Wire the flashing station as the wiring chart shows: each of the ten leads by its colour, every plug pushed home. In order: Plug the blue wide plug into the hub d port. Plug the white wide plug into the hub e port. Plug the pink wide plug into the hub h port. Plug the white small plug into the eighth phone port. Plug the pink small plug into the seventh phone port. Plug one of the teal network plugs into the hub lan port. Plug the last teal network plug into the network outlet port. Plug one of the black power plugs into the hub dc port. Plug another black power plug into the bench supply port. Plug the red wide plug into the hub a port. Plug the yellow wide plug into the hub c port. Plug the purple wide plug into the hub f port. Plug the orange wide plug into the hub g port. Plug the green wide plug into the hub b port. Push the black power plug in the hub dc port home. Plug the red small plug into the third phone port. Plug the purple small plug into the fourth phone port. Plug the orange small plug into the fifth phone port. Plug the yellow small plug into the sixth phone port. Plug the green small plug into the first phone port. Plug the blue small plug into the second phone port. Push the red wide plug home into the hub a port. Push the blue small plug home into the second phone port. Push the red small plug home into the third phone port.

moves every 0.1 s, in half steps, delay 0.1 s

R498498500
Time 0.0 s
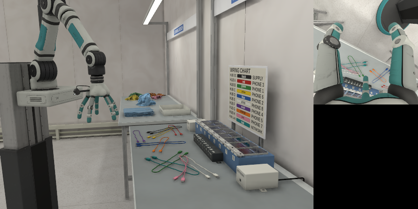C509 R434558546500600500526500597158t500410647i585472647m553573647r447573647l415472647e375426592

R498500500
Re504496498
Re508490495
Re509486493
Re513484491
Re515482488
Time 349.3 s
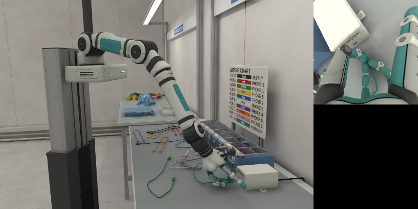C509 R572621507557582505418557493011t500488632i610465632m509511633r490512633l390464632e487488542

Ri502499498
Ri503499497
Rm499500500
Rt500498501i504499496m499501500r501500500
Rt500497501m500502500r501501500l499499499
Rt500497501
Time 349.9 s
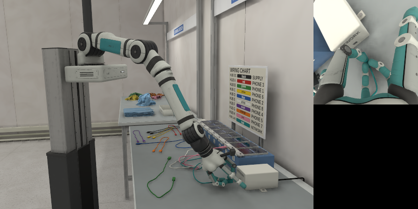C509 R571621507557582505418557493012t500487632i610465632m509511633r490512633l389464631e487488542

Ri502499498l499499499
Rt500499500
Rm499501499
Ri504499496r501500499
hold
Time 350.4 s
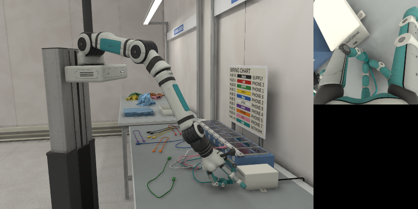C509 R571621507557582505418557493016t500485633i609465633m510513633r490513633l387463629e487488542

hold
Ri502499498
Rm498500499
R498498502m498499499
Ri504499496
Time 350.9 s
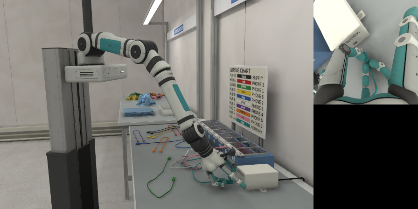C509 R571621507557582505418557493016t500485633i610465632m510513633r490513633l387463629e487488542

hold
hold
Ri504498496m498499500
hold
Rr502500499
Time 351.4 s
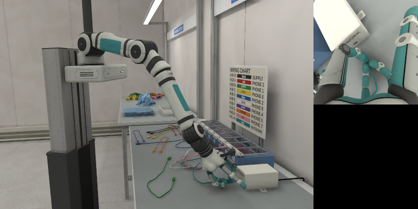C509 R571621507557582505418557493015t500485633i611464631m509513633r490513633l387463629e487488542

Ri501500499
hold
hold
Ri502499498
hold
Ri502499498
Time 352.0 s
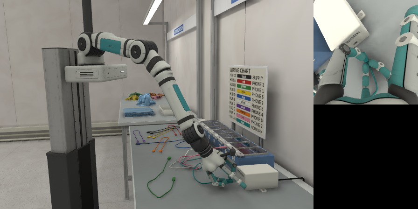C509 R571621507557582505418557493015t500485633i611464631m509512633r490513633l387463629e487488542

Rm499500499
hold
hold
hold
Rr502499499
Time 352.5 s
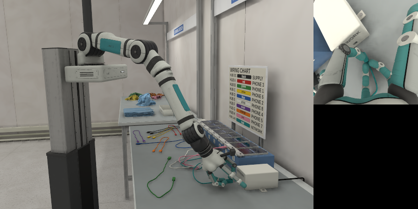C509 R571621507557582505418557493015t500485633i613463629m509513633r491513632l387463629e487488542

Rt500502500m499500500r501500500
Rt500502499i499500501m499498499r501498499l501501501
Rt500504498i496501504m498497498r502497498l504502504
Rt500503498i493502506m497497498l506502506
Ri493503506l506502505
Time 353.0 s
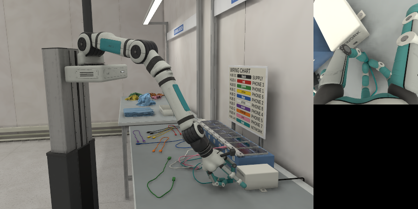C509 R571621507557582505418557493012t500487632i611464631m509511632r491511632l389464631e487488542

Ri494502505l506502505
Rt500501499i494502505m497498498r503498498l506502505
Ri494502505l506502505
R496496498500502500500l504501503
R486496485500510502500i499500501l501500500
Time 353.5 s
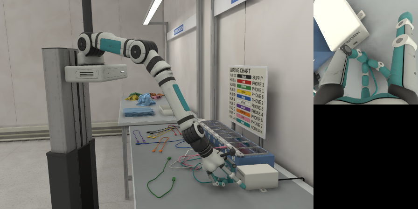C509 R571621507557582504418557493010t500489630i602467638m509510632r490511632l398467639e487488542

R479496470500520502500
R474496460500524502500l500500499
R470498459500524504500l504501502
R466498459500524504500l506502504
R462498464500520502500l506502504
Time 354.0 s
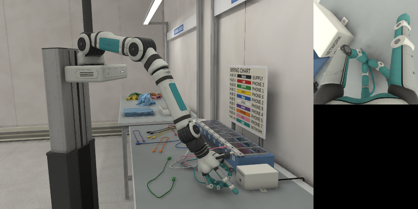C509 R565621497555583494417555510010t500489630i601467639m509510632r490510632l401468640e485486539

R460498466500516502500l505502503
R458498466498514504500
R457500468500512504500
R455500470500510502500
R453500472500510502500
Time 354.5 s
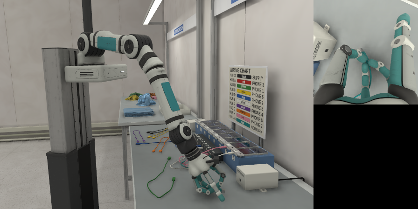C509 R554621487551585487418553522010t500489630i601467639m509510632r490510632l407470643e482483535

R455498474500508502500
R460498480500506502500
R464500485500504502500
R467500489500502502500
R465500495500500502500
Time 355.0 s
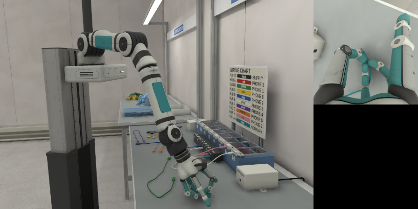C509 R543622480549586484419551527010t500489630i601467639m509510632r490510632l407470643e477481530

R465500495500500502500
R472498497
R484498500
hold
R498498502
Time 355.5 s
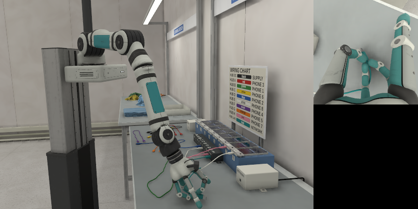C509 R537622479548586484418550527010t500489630i601467639m509510632r490510632l407470643e474479528

hold
R496498498
R487498491
R479498486
R476498484
R483498490500498500500
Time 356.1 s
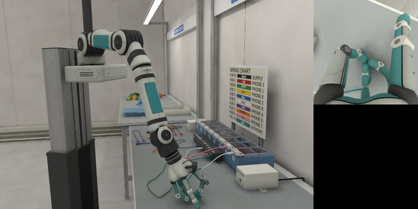C509 R534622477548586484418550527010t500489630i601467639m509510632r490510632l407470643e473479526

R507498507500492500500
R531498525500486500500
R544496534500482500500
R546496536500480500500
R544498538500480500500
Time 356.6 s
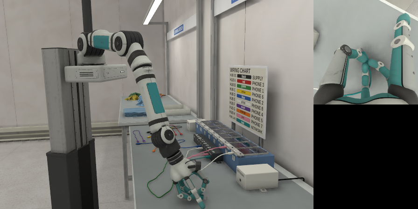C509 R538622480549586489416550519010t500489630i601467639m509510632r490510632l407470643e474481527

R540500538500482500500
R538498538500486500500
R534498539500486500500
R532500539500486500500
R530500537500488500500
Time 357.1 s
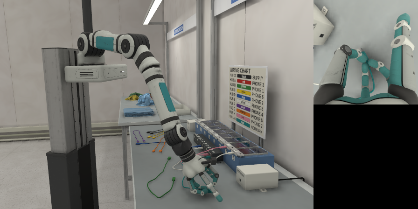C509 R550623490550587497413550505010t500489630i601467639m509510632r490510632l407470643e479483532

R528502535500490498500
R525502532500492498500
R520502524
R516502517500498500500
R513504513
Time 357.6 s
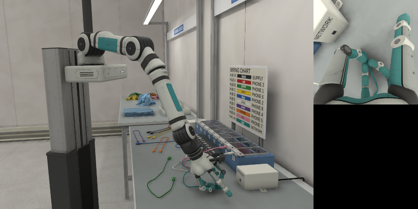C509 R558624499550587501413550498010t500489630i601467639m509510632r490510632l407470643e483485537

R511504511
R505502508
hold
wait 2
Rt500498501i503499498m499501499r502501499l497499498
Rt500492502i504499497m503506500r498506500l489496493
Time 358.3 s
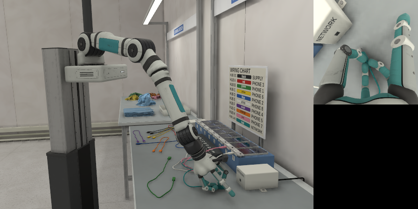C509 R561625501550587502413550498010t500489630i601467639m509510632r490510632l407470643e485487538

Rt500485504i510497492m506510501r495510501l485495490
Rt500486502m506511501r493510501l485495489
Ri508498493m505508501l489497491
Rr497504500
Ri503499497
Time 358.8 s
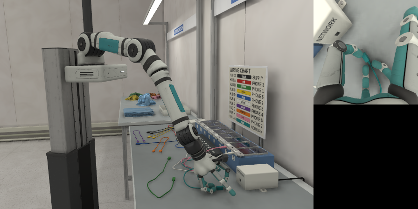C509 R561625501550587502413550497034t500474633i610464632m514520632r485520632l391464632e485487538

Rr499502500
Rr499502501
Rm501502501
Rm501503501r499502501
hold
Rm502503501
Rr500502501
R496488500
R496472500r500502501
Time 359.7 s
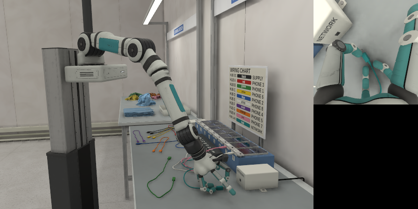C509 R561624501550587502413550497039t500473633i613463629m516522633r484522633l387464629e485487539

R494460501500502502500m499500500r500500501
R486456503499504508500m499499500r500499500
R478458506499504512500
R475462507499504514500m499499500r500499499
R480476504499502510500
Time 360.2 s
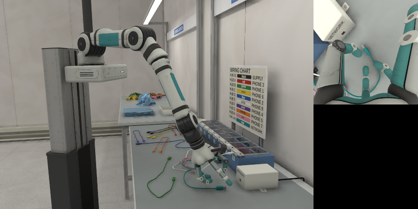C509 R557614502544590500410544500039t500473633i613463629m516523633r484522633l387464629e486475538

R490490503500500504500
hold
hold
R514506497500498502500
R529514491500498504500
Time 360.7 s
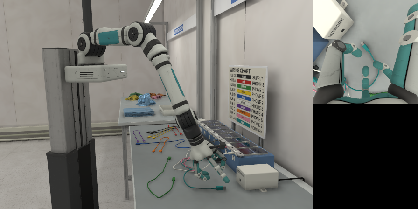C509 R556613502541591500409541500039t500473633i613463629m516522633r484522633l387464629e486471539

R537520486500496504500
R540522482500494504500
R539520484500496504500
R533518487498498504500
R519516492498498502500
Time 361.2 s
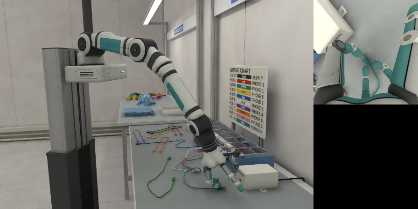C509 R567619498536593502407536497039t500473633i613463629m516522633r484522633l387464629e487487541

R506514497
R500512500
R498512500
R498508502
hold
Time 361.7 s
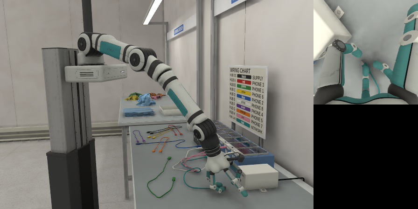C509 R568623497536593502407536496038t500473633i613463629m516522633r484521631l387464629e486496543

R499502506
R497500510r499502503
R495500513
R495500513
R495502515r497504503
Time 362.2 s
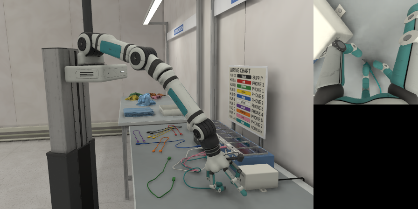C509 R568623498536593502407536496037t500473633i613463629m516522633r486520631l387464629e486495543

R495502515r497504503
R495502513r496505504
R497504510
R497504510
R497500508r501499499
